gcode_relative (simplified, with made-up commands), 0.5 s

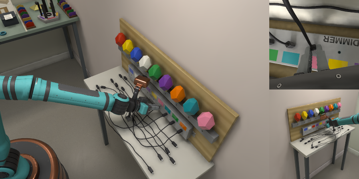R 916 35 901, 86 16 -49, -35 87 -34, 11. Camera 682 -624 1761, 13 68 -72, 98 -18 0

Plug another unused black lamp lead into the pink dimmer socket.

G91 G1 X11.1 Y3.4 Z-0.8 A0.3 B-0.8 C0.0 S0.4
